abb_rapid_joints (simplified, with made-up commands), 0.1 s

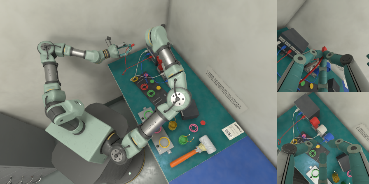R joints 125 27 -94 78 -117 105 -57, 618 -143 433, 51 5 -86, -19 -97 -17, 30, tips 0 -23 146, 19 11 146, -20 12 146. L joints 117 46 -124 117 159 37 100, 632 113 331, 83 -55 -12, 1 -19 98, 2, tips 0 8 146, 8 -4 147, -8 -5 147. Torso joints 324. Base. Camera 37 -384 1116, 36 30 -88, 50 -86 -8
T_ROB_R: MoveAbsJ [124.7,26.6,-93.6,77.9,-117.3,104.9,-57.3], v10, fine, tool0;
T_ROB_R: g_MoveTo 29.8;
T_ROB_R: Set_thumb [0.0,-23.4,146.3];
T_ROB_R: Set_index [19.4,11.2,146.4];
T_ROB_R: Set_middle [-19.7,11.6,146.4];
T_ROB_L: MoveAbsJ [116.7,46.4,-124.3,117.4,159.4,37.2,100.0], v10, fine, tool0;
T_ROB_L: g_MoveTo 1.6;
T_ROB_L: Set_thumb [0.0,7.9,146.4];
T_ROB_L: Set_index [8.0,-4.3,146.7];
T_ROB_L: Set_middle [-8.2,-4.7,147.3];
Set_torso [324.0];
Set_base [0.0,0.0,0.0];

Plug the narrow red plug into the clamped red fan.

T_ROB_R: MoveAbsJ [125.5,26.8,-93.7,77.8,-116.9,105.5,-57.9], v40, fine, tool0;
T_ROB_R: g_MoveTo 30.2;
T_ROB_R: Set_thumb [0.0,-23.8,146.5];
T_ROB_R: Set_index [18.9,10.8,146.3];
T_ROB_R: Set_middle [-20.2,12.1,146.8];
T_ROB_L: MoveAbsJ [105.5,47.1,-121.3,114.4,152.3,38.8,103.4], v500, fine, tool0;
T_ROB_L: g_MoveTo 0.0;
T_ROB_L: Set_thumb [0.0,1.4,143.0];
T_ROB_L: Set_index [-0.7,0.5,141.6];
T_ROB_L: Set_middle [1.9,0.9,141.6];
Set_torso [324.9];
Set_base [0.1,0.0,0.0];
